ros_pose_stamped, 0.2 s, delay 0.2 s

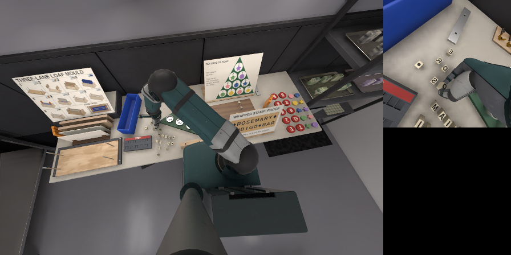R 357 404 29, -56 9 -82, 83 -3 -56, 7, tips 15 31 124, 16 60 125, 7 45 62. Base. Head -3 68. Camera -3 171 893, 37 -2 -93, -5 -100 0
pose: {position: {x: 0.3573, y: 0.4043, z: 0.0285}, orientation: {x: -0.694, y: -0.656, z: 0.179, w: 0.237}}
gripper: {position: 0.0065}
thumb: {thumb_x: 0.0153, thumb_y: 0.0310, thumb_z: 0.1239}
index: {index_x: 0.0156, index_y: 0.0600, index_z: 0.1252}
middle: {middle_x: 0.0066, middle_y: 0.0451, middle_z: 0.0622}
base: {forward: 0.0000, left: 0.0000, turn_left: 0.000}
head: {pan: -0.046, tilt: 1.187}

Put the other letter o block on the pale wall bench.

pose: {position: {x: 0.3584, y: 0.4044, z: 0.0233}, orientation: {x: -0.694, y: -0.656, z: 0.178, w: 0.236}}
gripper: {position: 0.0000}
thumb: {thumb_x: 0.0162, thumb_y: 0.0395, thumb_z: 0.1214}
index: {index_x: 0.0172, index_y: 0.0501, index_z: 0.1221}
middle: {middle_x: 0.0066, middle_y: 0.0451, middle_z: 0.0621}
